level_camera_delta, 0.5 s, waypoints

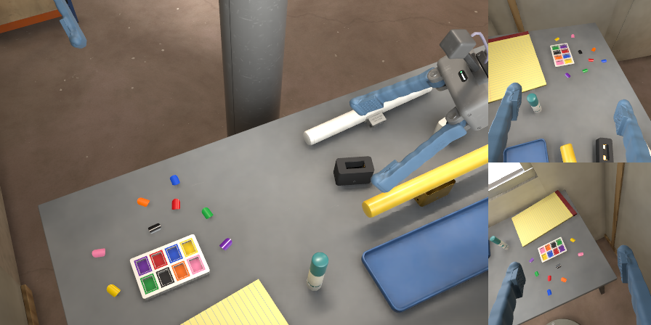R -298 476 521, 20 68 -71, -98 13 -15, 124. L 166 552 420, -76 64 -10, -6 9 99, 124. Camera 802, -1 82 57, 100 1 0

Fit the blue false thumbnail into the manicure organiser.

R500500500 L399534528520489489421
